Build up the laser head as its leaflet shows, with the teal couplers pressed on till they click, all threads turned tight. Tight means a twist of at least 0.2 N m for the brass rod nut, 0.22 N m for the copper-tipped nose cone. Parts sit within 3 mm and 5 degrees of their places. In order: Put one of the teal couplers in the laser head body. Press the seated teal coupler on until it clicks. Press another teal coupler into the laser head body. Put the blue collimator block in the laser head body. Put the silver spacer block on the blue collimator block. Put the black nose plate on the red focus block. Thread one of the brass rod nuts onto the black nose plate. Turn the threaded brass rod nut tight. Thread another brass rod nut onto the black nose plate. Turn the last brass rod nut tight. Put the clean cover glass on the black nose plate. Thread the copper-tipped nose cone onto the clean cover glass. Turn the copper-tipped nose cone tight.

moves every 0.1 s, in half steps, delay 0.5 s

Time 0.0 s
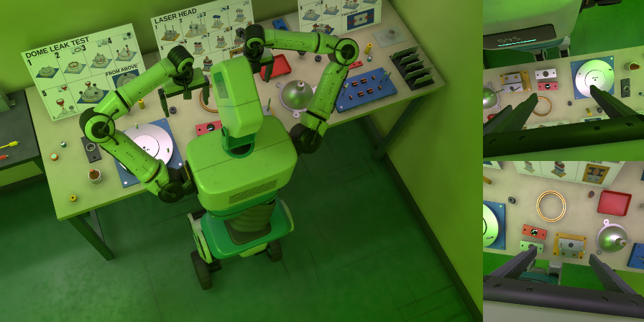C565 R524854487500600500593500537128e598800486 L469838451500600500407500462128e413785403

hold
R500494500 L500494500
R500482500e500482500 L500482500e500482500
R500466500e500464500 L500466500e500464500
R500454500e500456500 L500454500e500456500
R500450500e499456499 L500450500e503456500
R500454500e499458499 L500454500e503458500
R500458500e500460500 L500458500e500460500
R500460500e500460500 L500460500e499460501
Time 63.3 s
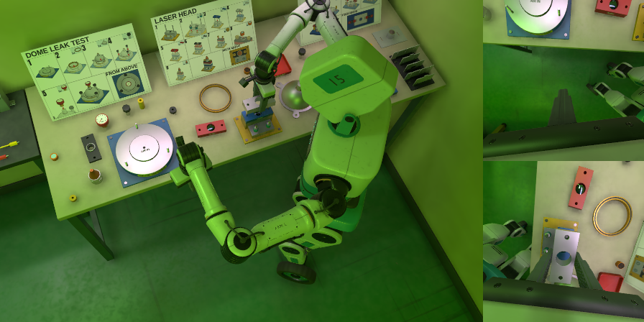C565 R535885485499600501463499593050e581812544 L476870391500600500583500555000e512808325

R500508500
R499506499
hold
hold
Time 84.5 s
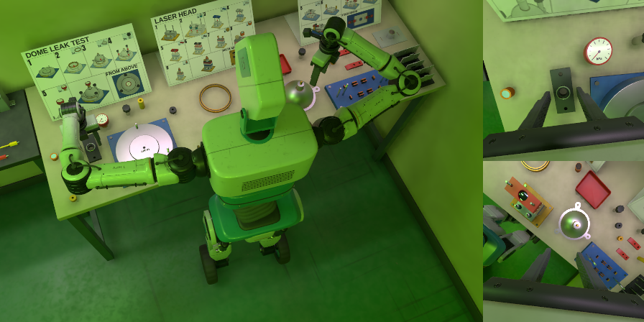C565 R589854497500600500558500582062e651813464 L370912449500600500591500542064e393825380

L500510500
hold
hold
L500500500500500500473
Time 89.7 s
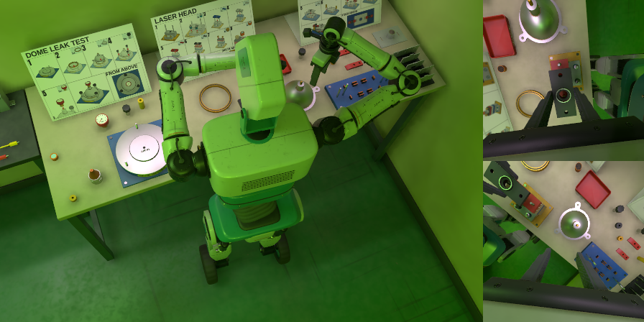C565 R589854497500600500558500582062e651813465 L530874483500600500537500407050e457809466

L519510510
L511512506
L503514503
L500514500
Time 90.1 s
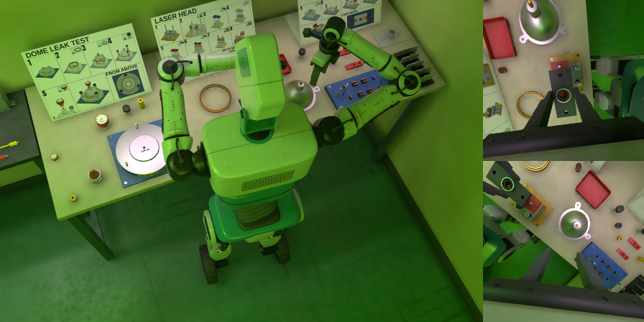C565 R589854497500600500558500582062e651813464 L533876484500600500537500407050e459809467

L500514500
L500514500
L500514500
hold
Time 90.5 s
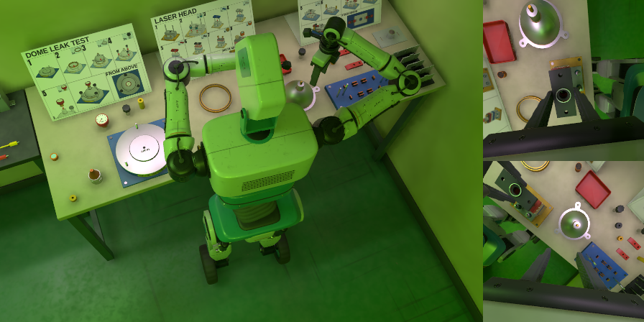C565 R589854497500600500558500582062e651813464 L535878485500600500537500407050e462811467

hold
hold
L500506500
L500512500
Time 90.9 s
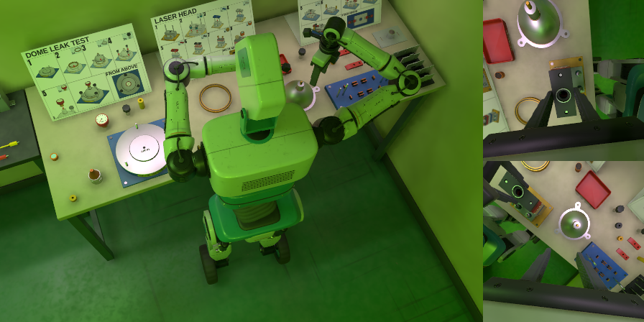C565 R589854497500600500558500582062e651813464 L535882485500600500537500407050e462812467

L501512499
L501510499500500500512
L499510499
L499508499
hold
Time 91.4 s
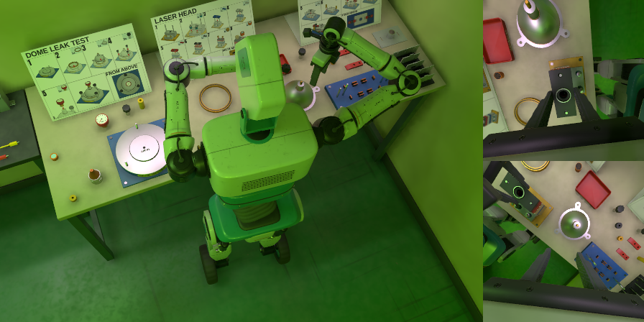C565 R589854497500600500558500582062e651813464 L535883485500600500537500407050e462813467

hold
hold
hold
hold
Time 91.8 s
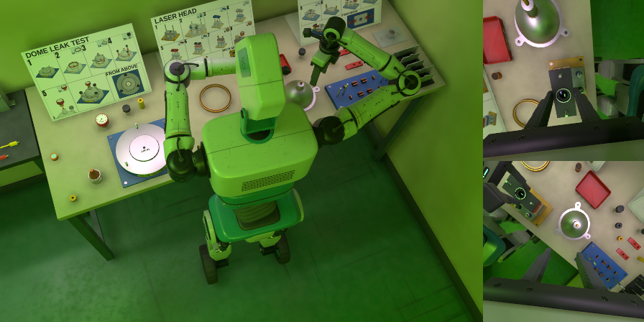C565 R589854497500600500558500582062e651813464 L535885485500600500537500407050e462814468

hold
L500480500
L495460497500500500477
L471448486500496500500
L444450473500490500500
L420472461500486500500
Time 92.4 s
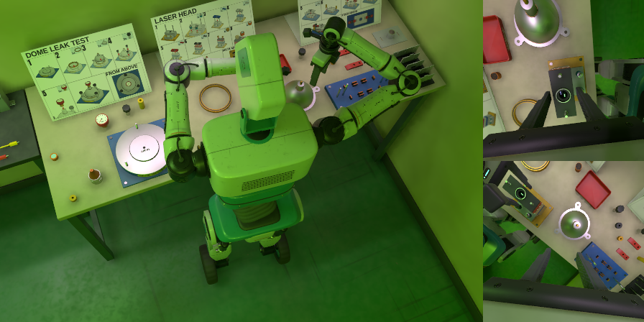C565 R589854497500600500558500582062e651813464 L535885485500600500537500407062e462814468

L406496455500484500500
L402508453499484501500
L401510454497484503500
L399510459497482503500
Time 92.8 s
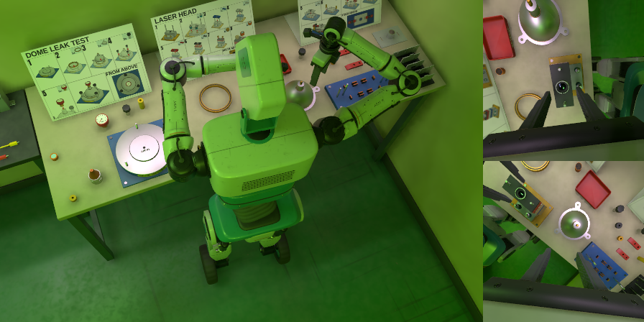C565 R589854497500600500558500582062e651813464 L529876482500600500541500409062e455809466

L396510461499482501500
L394510465499484501500
L394510468499484501500e414508421
L394510474497482503500e417510413
